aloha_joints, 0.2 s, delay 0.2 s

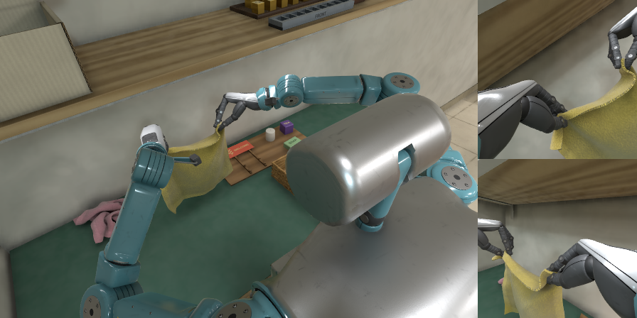R joints 112 41 -94 99 81 -24 62, 598 -23 306, 7 71 -70, 91 25 34, 0, tips 17 39 126, 27 49 125, 3 47 124. L joints 68 34 -31 120 33 -82 42, 594 159 307, 50 -21 -84, -84 12 -53, 0, tips 14 -36 125, 25 -48 125, 4 -50 126. Torso joints 253. Base. Camera -37 298 794, 64 -38 -66, -55 -83 -6
[1.188, 0.602, -0.537, 2.092, 0.579, -1.433, 0.727, 0.00, 0.014, -0.036, 0.125, 0.025, -0.048, 0.125, 0.004, -0.050, 0.126, 1.960, 0.715, -1.647, 1.726, 1.421, -0.425, 1.076, 0.00, 0.017, 0.039, 0.126, 0.027, 0.049, 0.125, 0.003, 0.047, 0.124, 0.253, 0.000, 0.000, 0.000]

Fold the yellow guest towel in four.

[1.189, 0.603, -0.535, 2.081, 0.583, -1.424, 0.719, 0.00, 0.017, -0.060, 0.117, 0.019, -0.035, 0.119, 0.004, -0.042, 0.122, 1.958, 0.708, -1.646, 1.715, 1.429, -0.424, 1.067, 0.00, 0.017, 0.064, 0.115, 0.019, 0.035, 0.119, 0.005, 0.043, 0.122, 0.253, 0.000, 0.000, 0.000]
